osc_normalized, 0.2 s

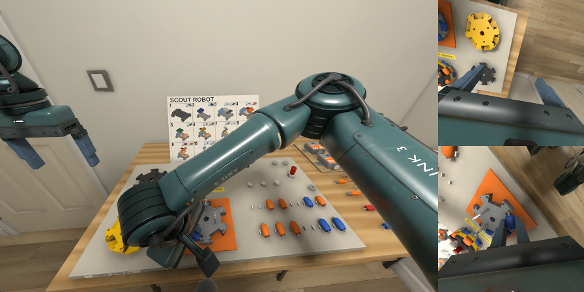R 306 42 58, 32 -17 -93, -81 46 -36, 18. L 402 322 222, 0 0 -100, 0 100 0, 110. Base. Head -4 32. Camera 119 -6 426, 84 -6 -53, -7 -100 0

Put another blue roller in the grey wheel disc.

[0.014, -0.006, -0.049, 0.000, 0.000, 0.000, 0.83, 0.000, 0.000, 0.000, 0.000, 0.000, 0.000, -1.00, 0.000, 0.000, 0.000, 0.000, 0.000]
